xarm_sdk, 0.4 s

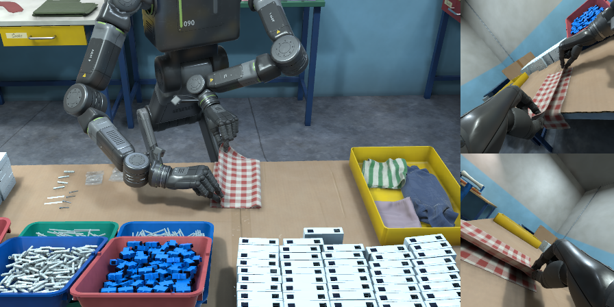R 537 -163 28, 37 57 -74, 44 59 67, 0, tips 11 42 124, 19 52 126, 6 45 63, -10 43 56, -22 42 51. L 332 -46 29, 44 0 -90, -89 -14 -43, 0, tips 15 -40 123, 16 -54 124, 7 -45 63, -10 -43 56, -22 -42 51. Base. Camera 1482 -571 808, -76 36 -53, 43 90 -1
right.set_servo_cartesian([537.1, -162.9, 28.1, 137.7, -1.8, 145.1])
right.set_gripper_position(0)
right.move_thumb(11.5, 42.5, 124.3)
right.move_index(18.8, 51.8, 125.9)
right.move_middle(6.4, 44.6, 62.8)
right.move_ring(-10.0, 42.9, 56.0)
right.move_little(-21.8, 41.8, 51.1)
left.set_servo_cartesian([331.7, -45.6, 28.8, -154.2, -3.6, -82.8])
left.set_gripper_position(0)
left.move_thumb(15.2, -40.1, 123.0)
left.move_index(16.4, -54.3, 124.1)
left.move_middle(6.6, -45.3, 63.1)
left.move_ring(-10.4, -42.6, 56.1)
left.move_little(-21.9, -42.0, 50.7)
base.move(0.0, 0.0, 0.0)

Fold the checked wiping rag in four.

right.set_servo_cartesian([533.5, -173.1, 22.0, 135.1, -2.0, 145.4])
right.move_thumb(16.7, 55.8, 119.7)
right.move_index(19.3, 37.2, 120.1)
right.move_middle(6.4, 44.4, 62.9)
right.move_ring(-10.1, 43.1, 55.7)
right.move_little(-21.1, 41.0, 51.6)
left.set_servo_cartesian([327.8, -53.2, 21.8, -153.7, -3.7, -85.6])
left.move_thumb(15.8, -48.6, 120.0)
left.move_index(17.8, -46.0, 120.9)
left.move_ring(-10.7, -42.6, 56.0)
left.move_little(-21.5, -42.0, 50.6)
